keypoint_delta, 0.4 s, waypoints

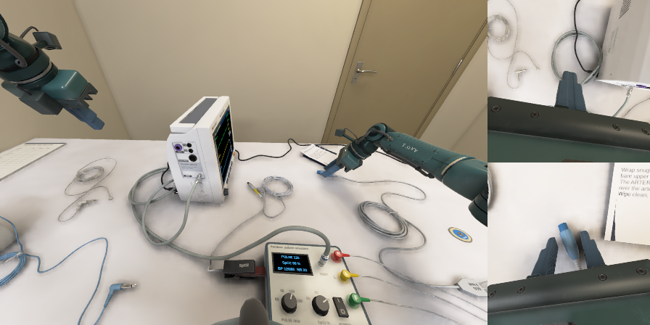R 325 399 523, -44 85 27, 53 1 85, 37. L -343 146 373, 1 87 49, 100 2 -6, 0. Base. Camera 422, 0 57 82, 100 0 0

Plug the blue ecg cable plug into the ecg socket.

R500514500 B500500500
